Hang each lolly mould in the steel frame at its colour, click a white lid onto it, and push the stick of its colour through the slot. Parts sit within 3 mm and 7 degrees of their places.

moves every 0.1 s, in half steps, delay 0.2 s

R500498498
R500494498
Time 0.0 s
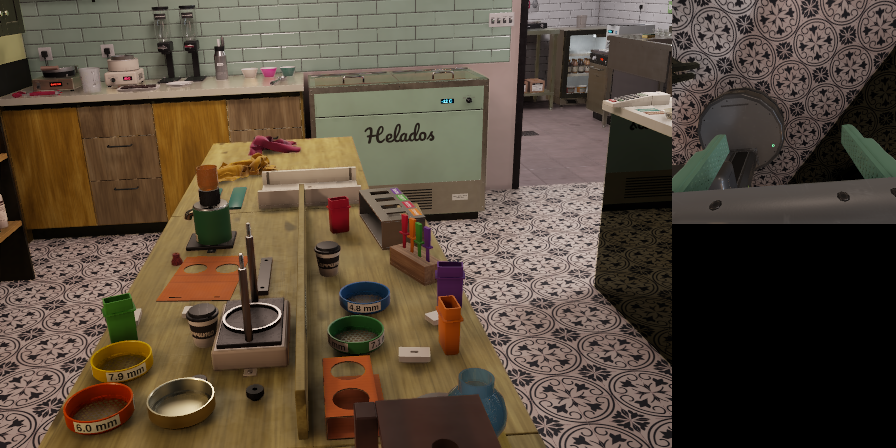C520 R684601552500600500577500564110e674504468

R498482498e500482500
R498466498e500464500
R500454498e500456500
R500446498e501456496
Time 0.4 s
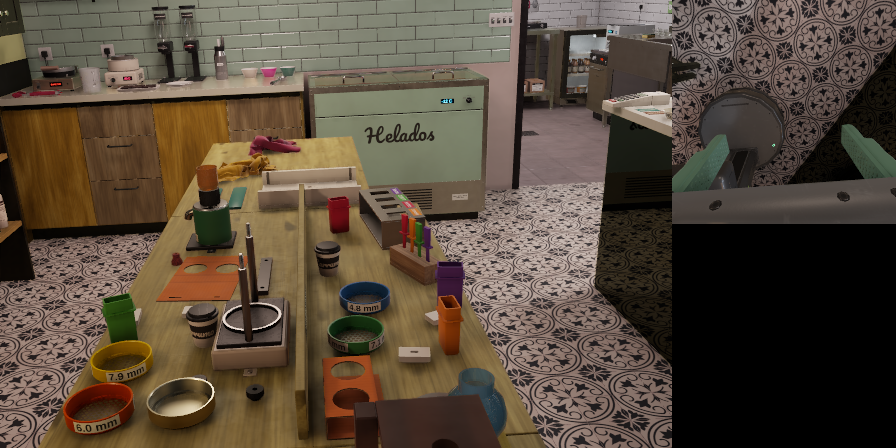C520 R684597552500600500577500564110e674500468

R498448498e501456496
R498454498e500458498
R500460498e500460500
R500460498e500460500
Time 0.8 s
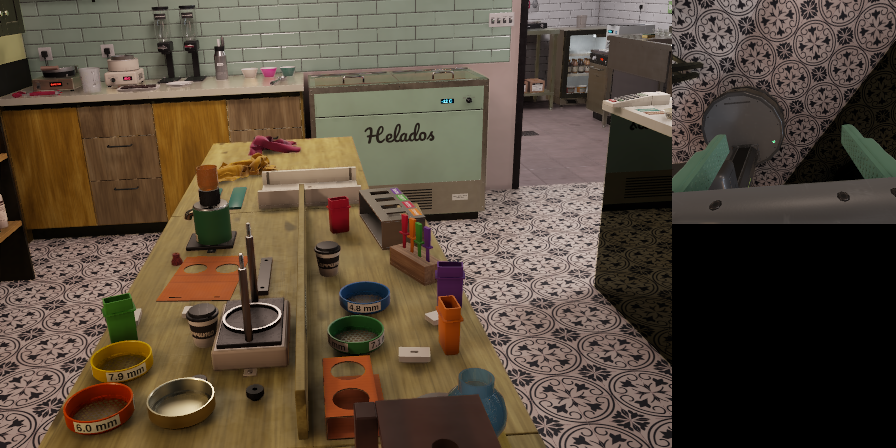C520 R684586552500600500577500564110e674490468

R498460498e500460500
R498468498e499460504
R500484498e499472506
R500496498
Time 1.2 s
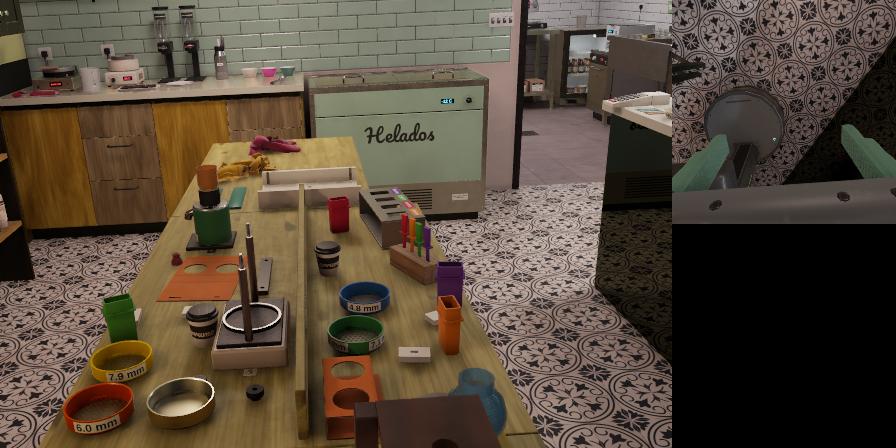C520 R684578552500600500577500564110e674482468

hold
hold
hold
hold
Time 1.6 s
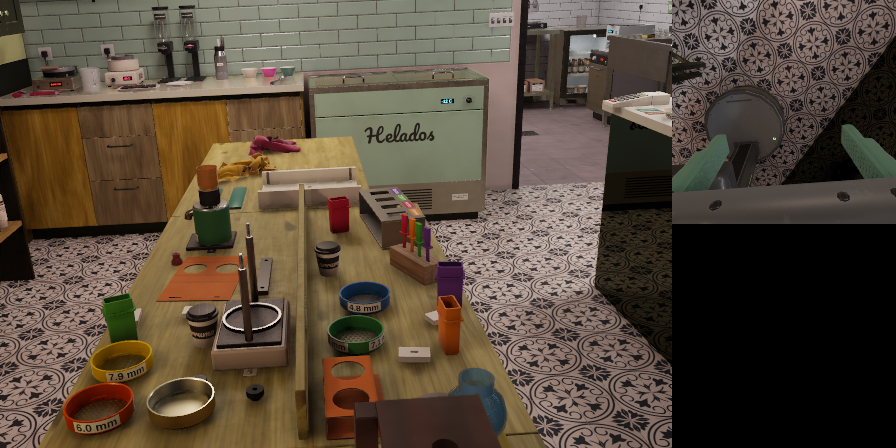C520 R684578552500600500577500564110e674480468

B502498502
B506494508
B512489515
B518484522
B523479529
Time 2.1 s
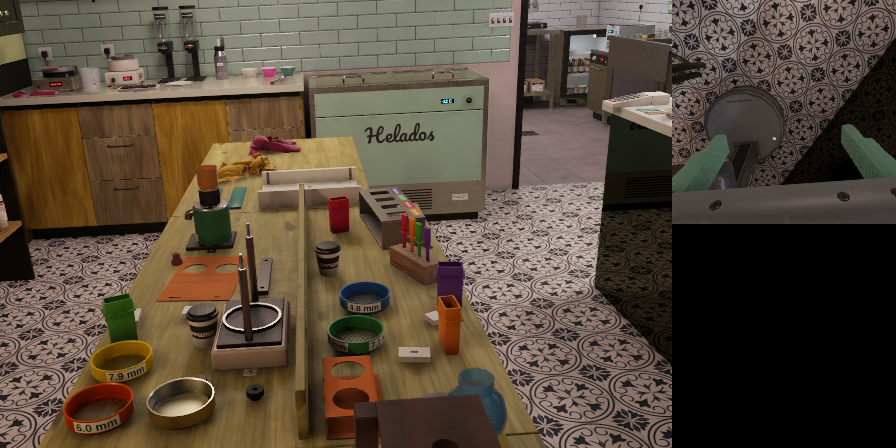C520 R682577555500600500576500565110e673480472

B528475535
B533471541
B538468546
B542464551
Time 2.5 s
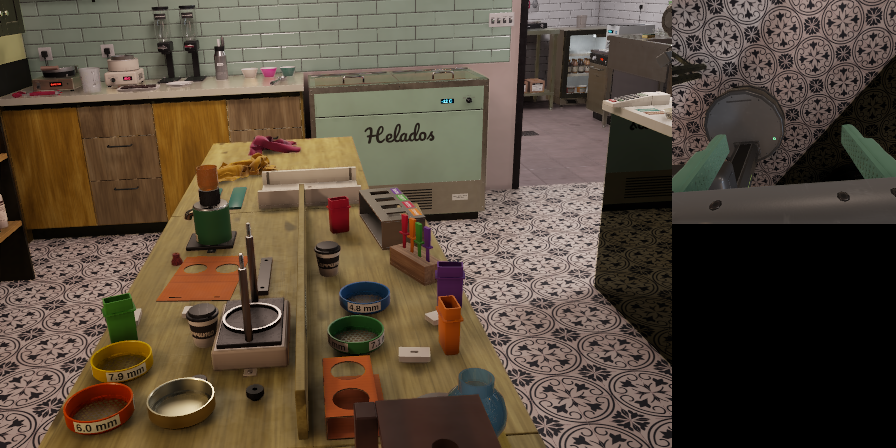C520 R669578570500600500568500573110e669480486

B546461556
B549459560
B551458562
B553456564
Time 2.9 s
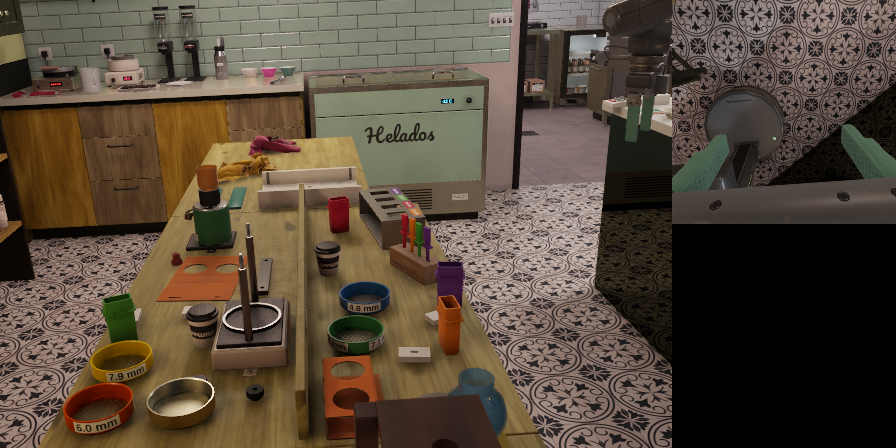C520 R641578594500600500553500585110e659480508

B554455565
B555455566
B555455566
B554456565
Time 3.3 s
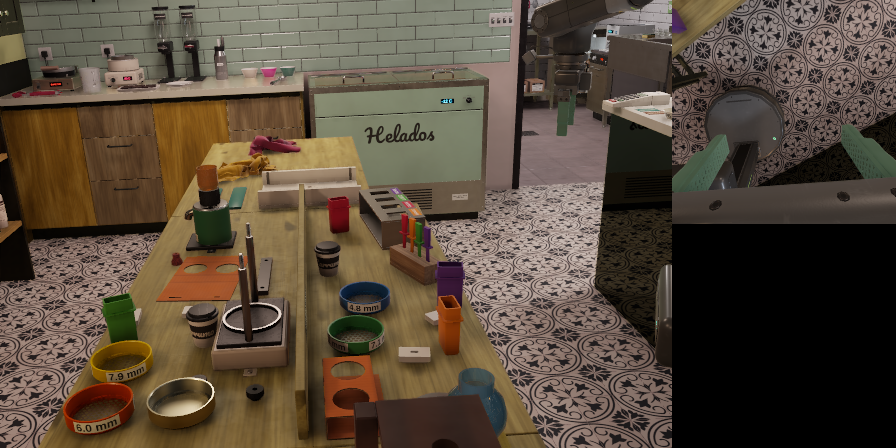C520 R613578611500600500538500593110e643480532

B552457563
B549458561
B547460557
B544463553
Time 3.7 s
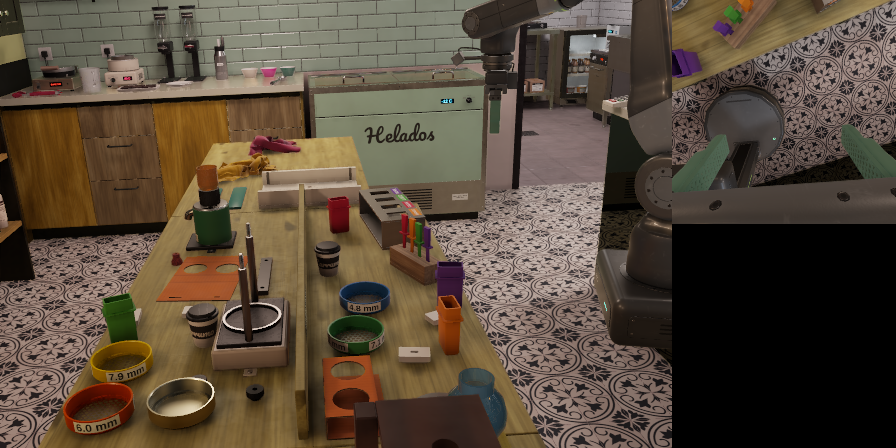C520 R577578623500600500519500598110e623480552

B540466549
B535470544
B530474538
B525478532
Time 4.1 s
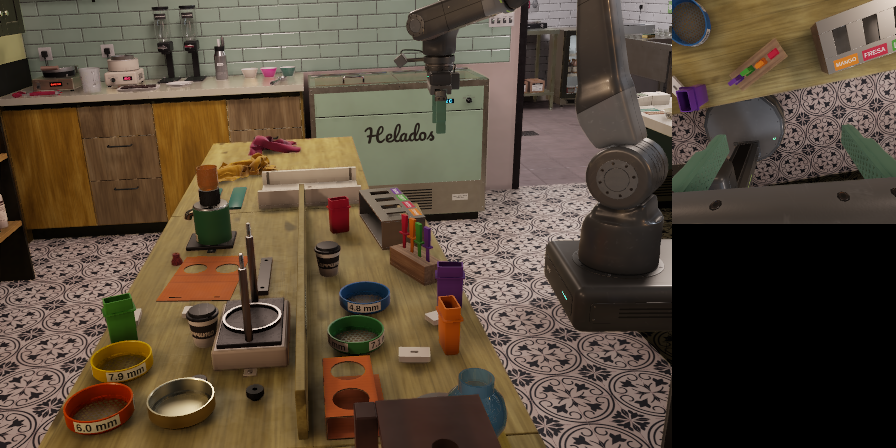C520 R549578628500600500504500600110e604480564

B520482525
B515486518
B509491511
B504497505
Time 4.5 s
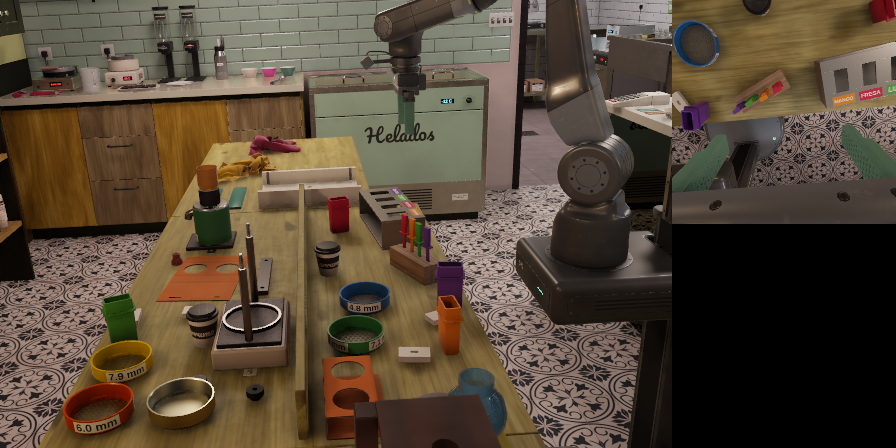C520 R533578628500600500496500600110e594480569

hold
hold
hold
hold
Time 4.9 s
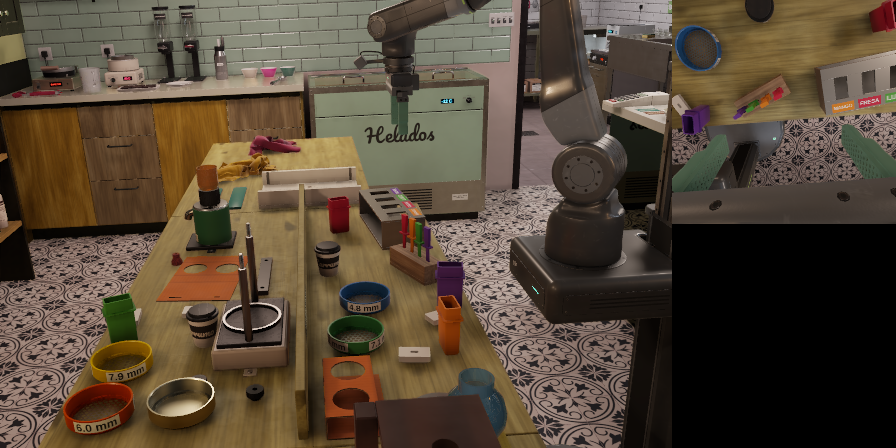C520 R532578628500600500495500600110e593480570

R504506488500500500460
R509516475500500500460
R514530455500502500460
R520544438500504500460
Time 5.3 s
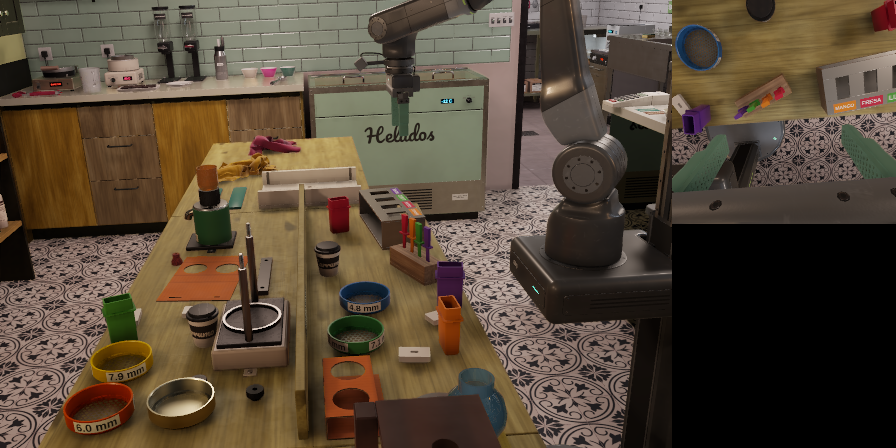C520 R533580626500600500495500600100e593480569

R524556425500506500470
R527560419500508500500
R527562417500508500500
R527562417500506500500
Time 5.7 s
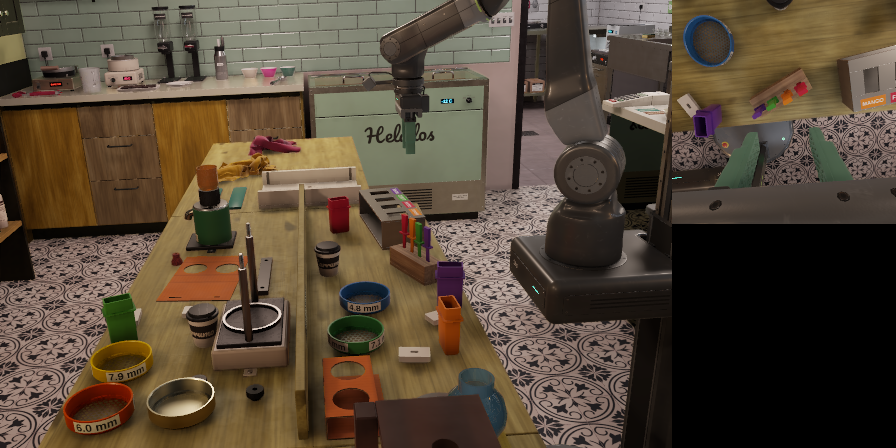C520 R538593608500600500500500600048e597479564

R527562419500506502500
R527562419500508502500
R527564417500508500500
R527564417498506500500
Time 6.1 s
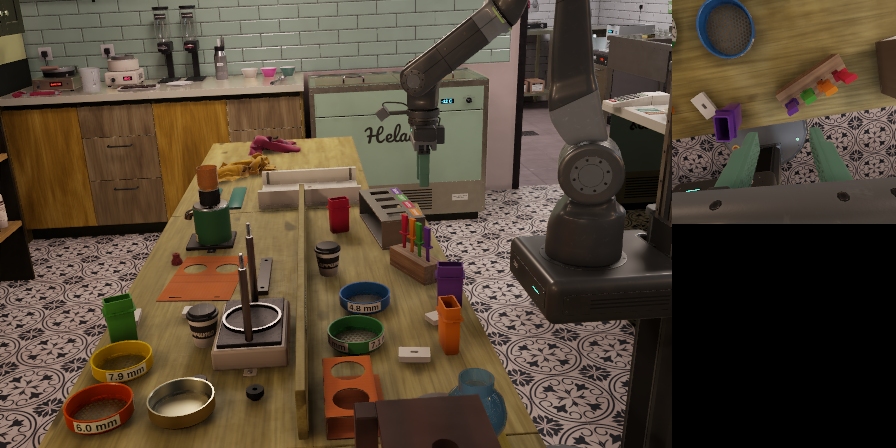C520 R543605593500600501505500600048e597479560

R527564419498506500500
R526564423500508500500
R521564430500506500500
R518560442498504500500
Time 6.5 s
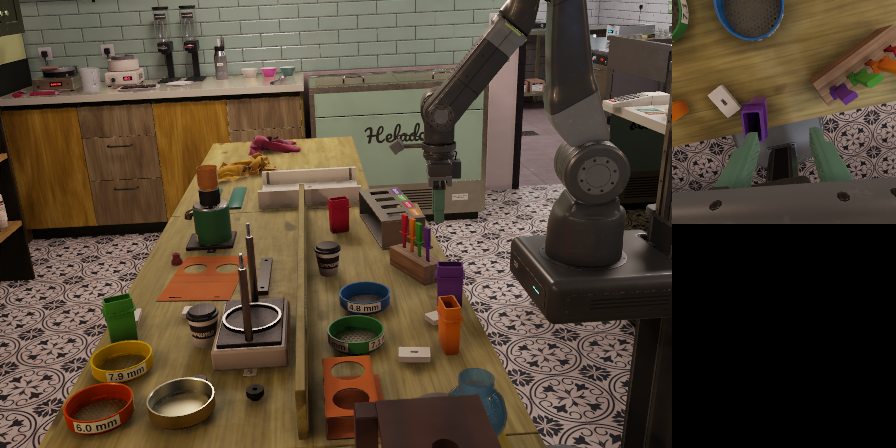C520 R550621573500600501511499599048e590480556

R511546463498504502500
R507530481
R505516493
hold
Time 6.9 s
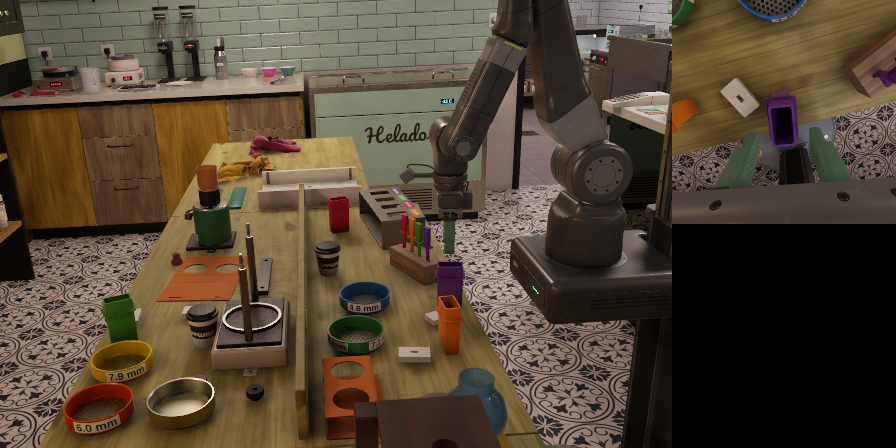C520 R552630566500600500513500599048e578484552

hold
hold
R500510502
R500522502
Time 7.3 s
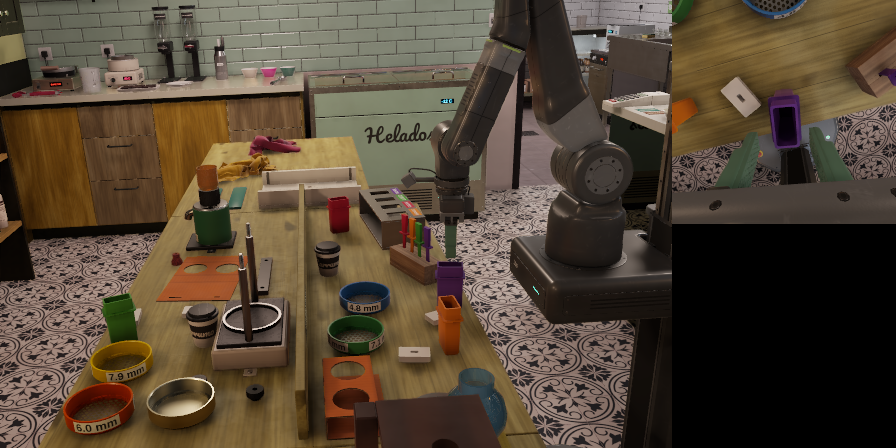C520 R552631566500600500513500599048e577484552

R500534502
R502540502
R502536500
R502526500
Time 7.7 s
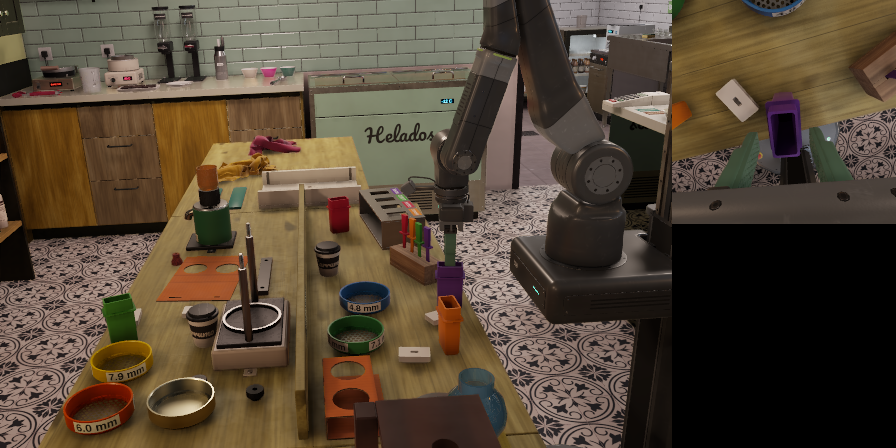C520 R552638566500600500513500599048e567489551

R502512500
hold
hold
R502500500500500498476
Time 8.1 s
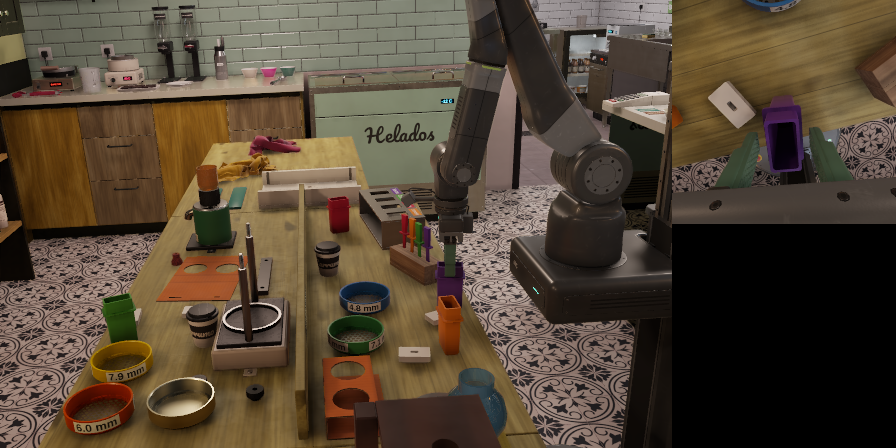C520 R552641567500600500513500599048e562492551

hold
R500500500500500500500
hold
hold
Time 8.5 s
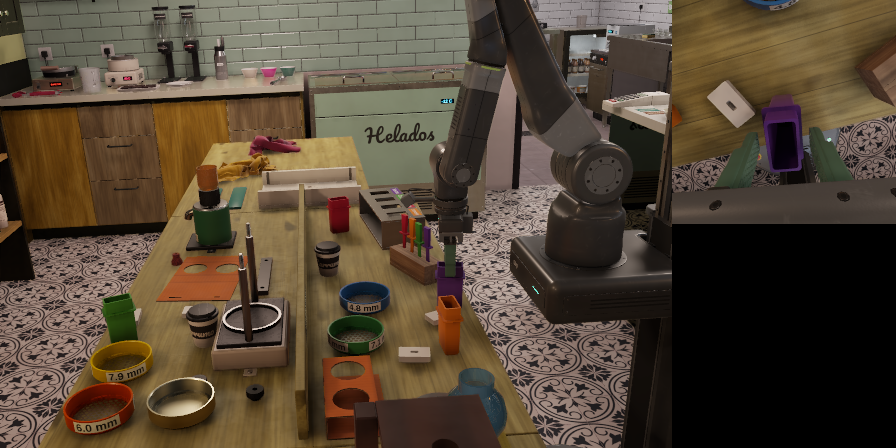C520 R552641567500600500513500599029e561492551

hold
R500492500500500500495
R500480500
R502458500
R504432503
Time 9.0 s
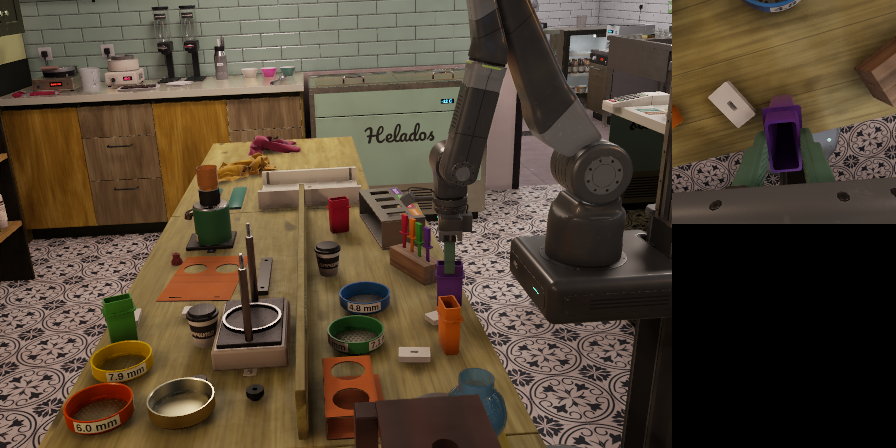C520 R552639567501600500513500599029e564490551

R507412511500498500500
R511402522500494500500
R519410539500494500500
R527430558500496500500
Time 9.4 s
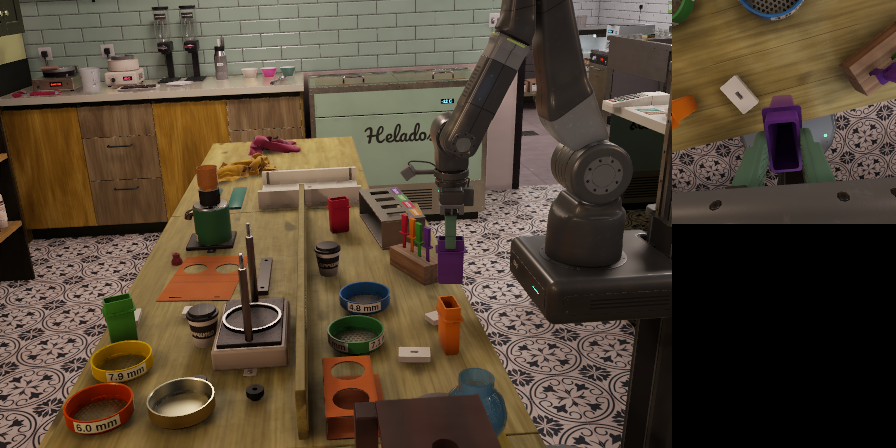C520 R553622569500600500511500599029e591480554

R532456579500494500500
R536482594
R533498601502494498500
R526502606502494498500
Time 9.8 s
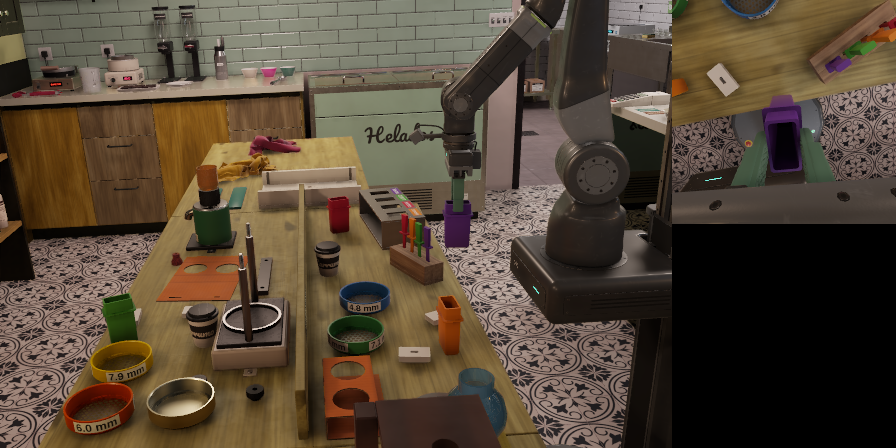C520 R561611588499600499507501600029e606477557

R518502609502494498500
R508502610502494498500
R497502611502494498500
R487502609502494500500
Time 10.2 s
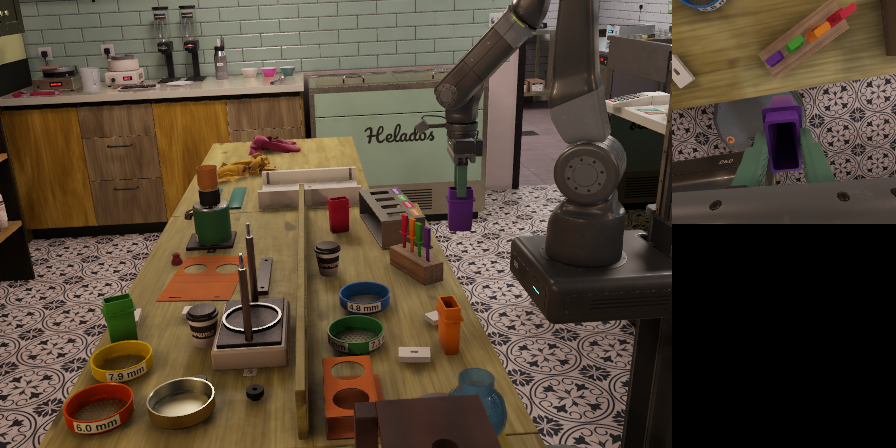C520 R563611608500600499503501600029e600479566

R478502606502494500500
R470502605502494498500
R464502602502494498500
R459502599500494500500
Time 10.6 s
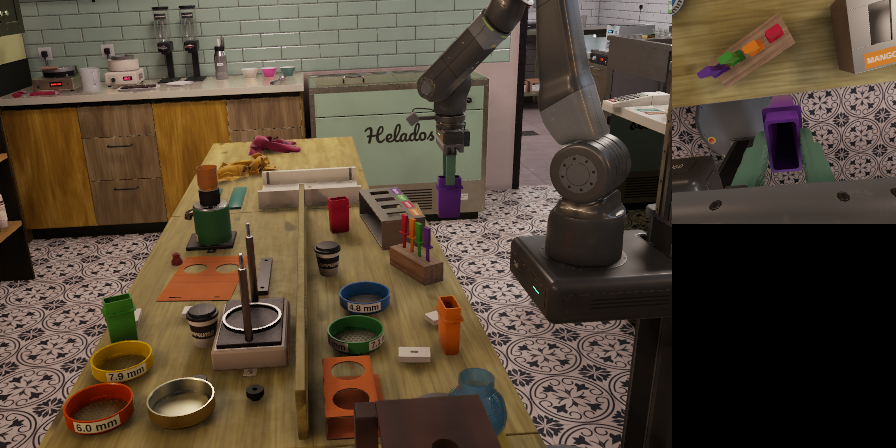C520 R559611631500600500498500600029e591483579

R457502597500494502500
R459500597502494500500
R459498597502494500500
R457498597502494500500
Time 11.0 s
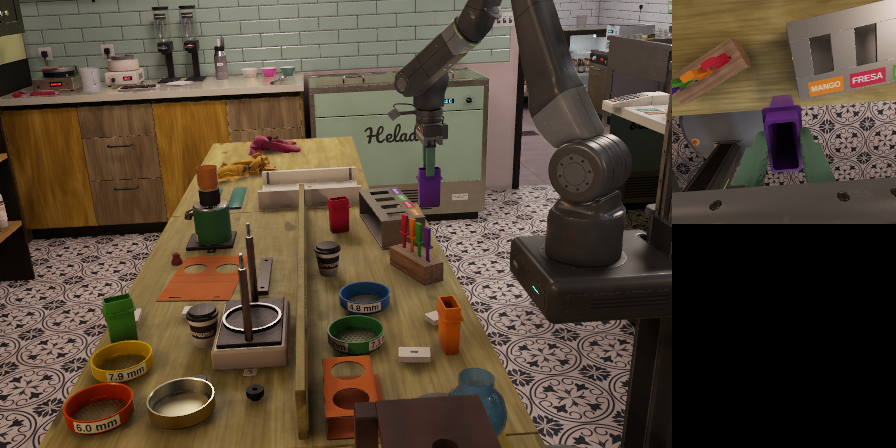C520 R550611654501600499493501600029e582490593

R459500597502494500500
R459500595
R459498595500496502500
R459498595500494502500
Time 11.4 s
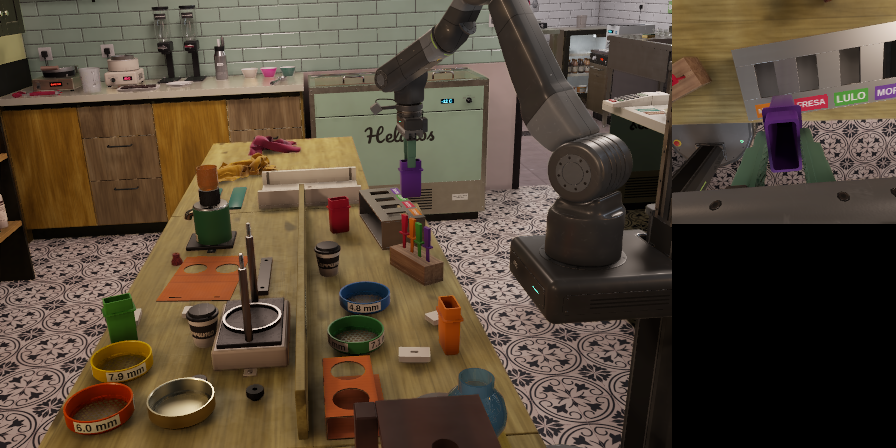C520 R540611675501600500489500599029e574500607

R459500597502494500500
R459502597502494500500
R460506591502494500500
R463512584
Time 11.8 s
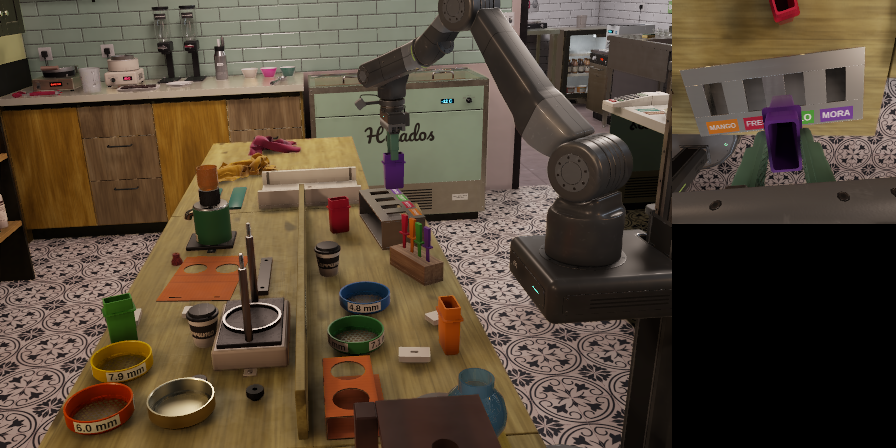C520 R531612697501600499485501599029e567515621

R473518563502498502500
R485520536
R496512516
R500504502
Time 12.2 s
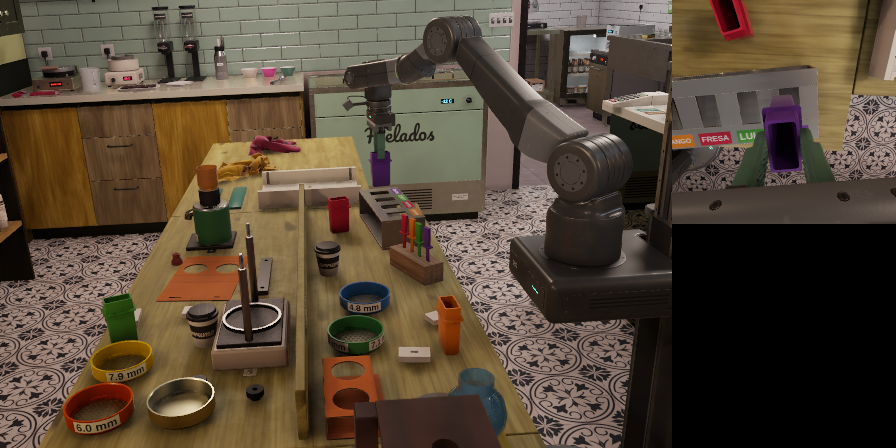C520 R524616711500600499483501599029e562530630

hold
hold
R502498498
hold
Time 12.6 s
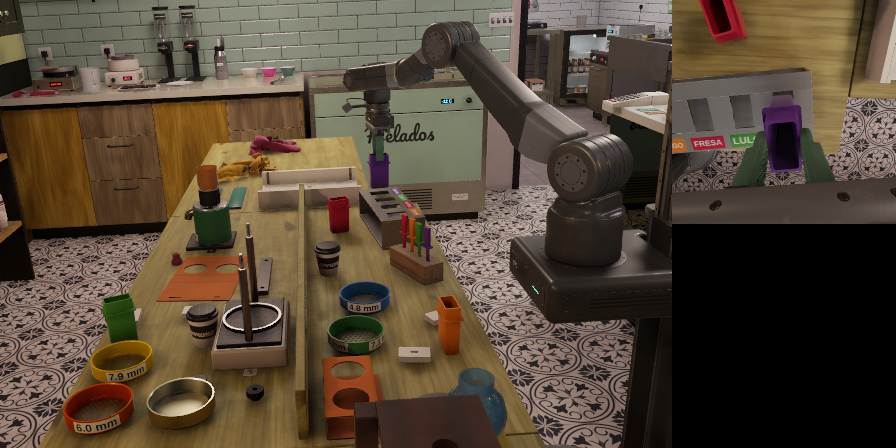C520 R524617712500600500483500599029e562531631

hold
R504496497
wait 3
R500506498
R500516498
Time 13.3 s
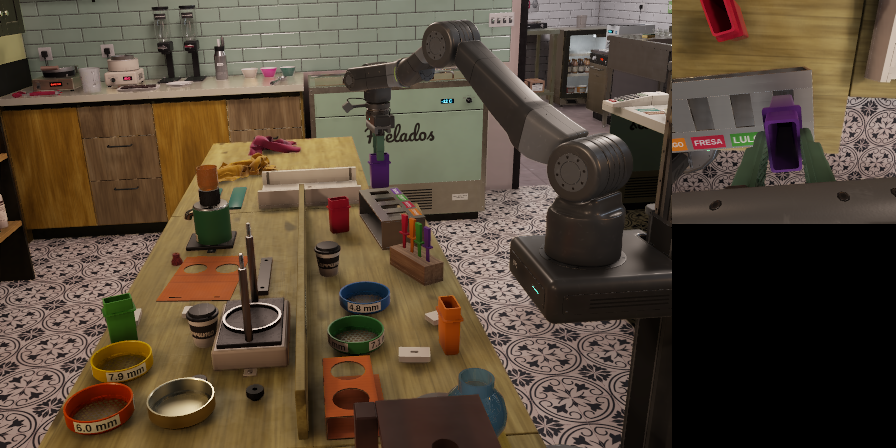C520 R524617712500600500483500599029e562531631

R500522498
R500522498
R500528498
R502536498502500500500
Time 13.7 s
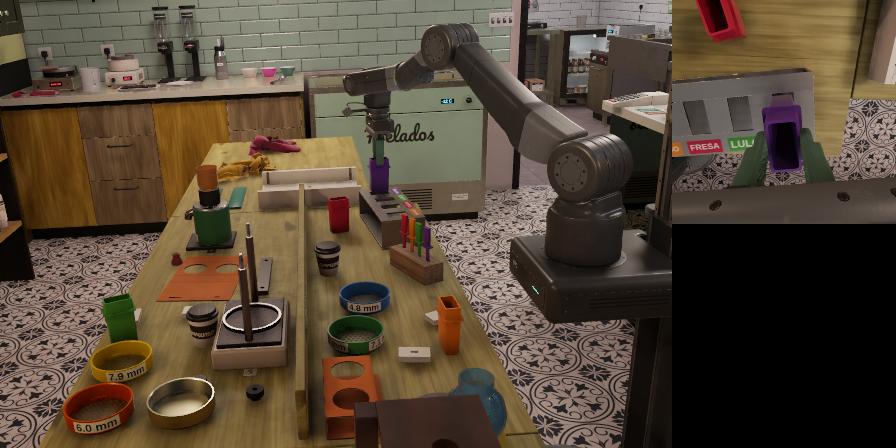C520 R524621712500600500483500599029e561533632

R502544498
R502548498
R502550498
R503546496
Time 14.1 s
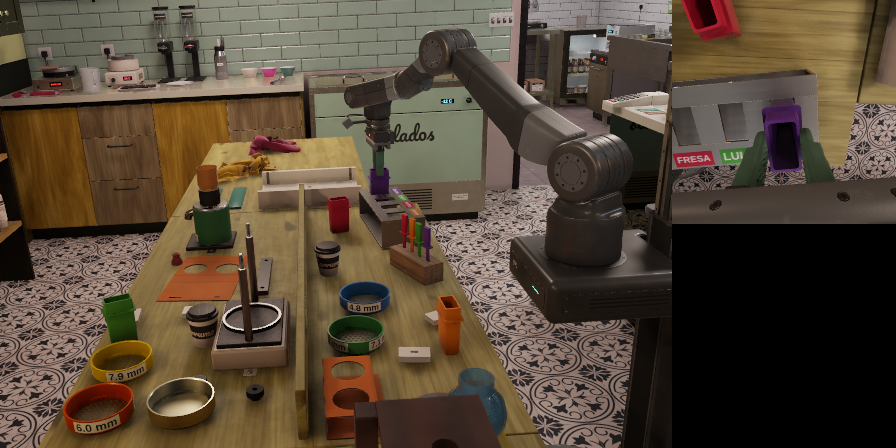C520 R524631712500600501483499599029e560537633

R503534496
R502522498500500500516
hold
R502500498
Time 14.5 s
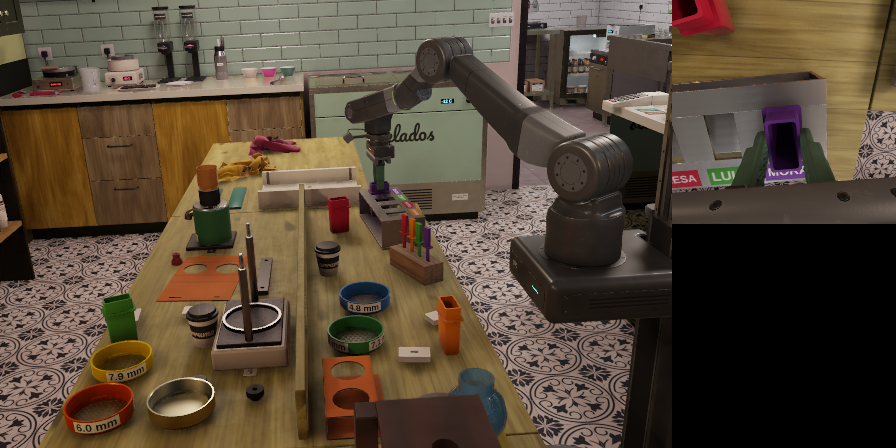C520 R524639712500600500483500599029e559540635

hold
hold
hold
R500484498
R500468498500500500503
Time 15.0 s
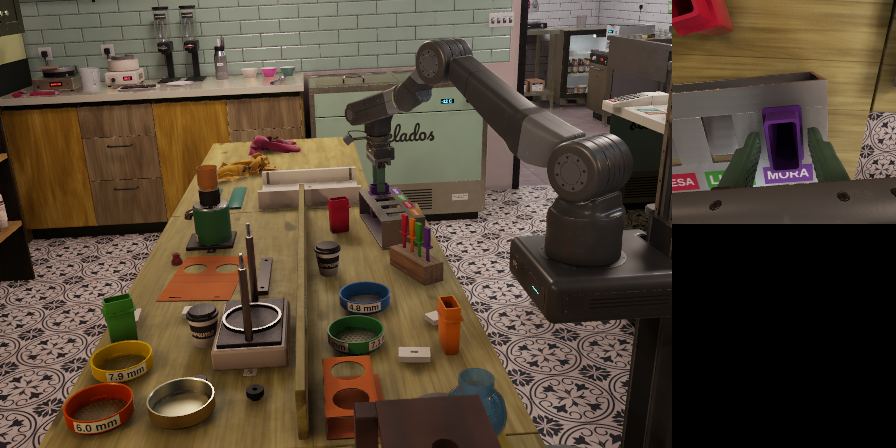C520 R524639712500600500483500599045e559541635

R503442492500498500500
R505424480500494500500
R506422454500488500500
R510434427500482500500
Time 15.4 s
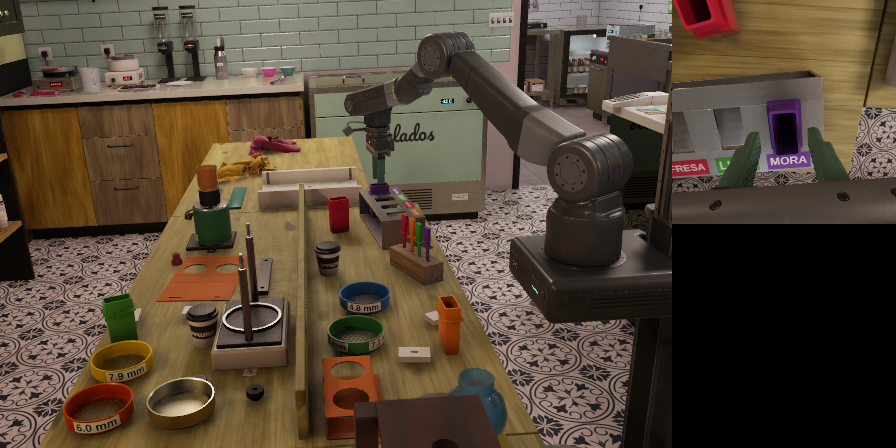C520 R524628710500600500481500598048e561534632

R510456407500478500500
R512476395500476500500
R512494393500474500500
R515502391500474500500
